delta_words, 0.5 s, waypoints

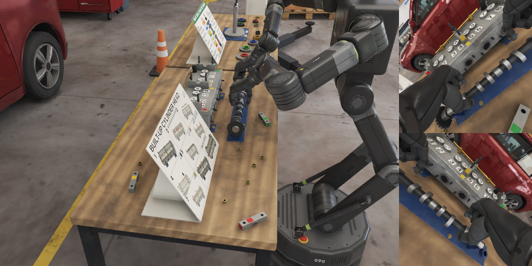R 192 758 1569, 0 100 0, -100 0 3, 28, tips 15 17 125, 15 76 126, 7 43 74, -10 41 66, -21 39 59. L 158 759 1379, 0 100 0, 95 0 -32, 27, tips 15 -17 124, 15 -76 125, 6 -44 74, -10 -40 66, -21 -39 59. Base. Camera 860, -1 55 84, 100 1 0

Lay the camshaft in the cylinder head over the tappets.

R left 1 down 37 cw 1 close 1t500500500i500500500m500500500r499500500l500500500 L down 36 tipaway 0t500500500i500500500m500500499r500500500l500500499 B500500500
